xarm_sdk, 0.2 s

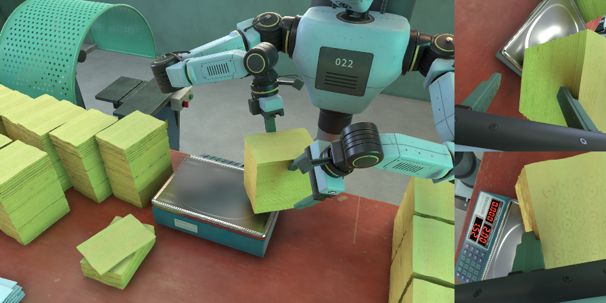R 314 -134 271, 13 23 -96, 80 55 24, 0. L 458 -31 256, -16 -55 -82, -81 -40 43, 85. Camera 1124 56 860, -74 -29 -61, -36 93 0
right.set_servo_cartesian([313.7, -134.3, 271.3, 166.0, -6.7, 126.4])
right.set_gripper_position(0)
left.set_servo_cartesian([458.3, -31.4, 256.1, 152.6, -22.2, -52.8])
left.set_gripper_position(656)

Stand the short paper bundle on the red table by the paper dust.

right.set_servo_cartesian([317.1, -81.6, 276.4, 163.3, -7.1, 120.7])
left.set_servo_cartesian([448.6, -11.6, 258.0, 151.5, -22.5, -59.0])
left.set_gripper_position(713)
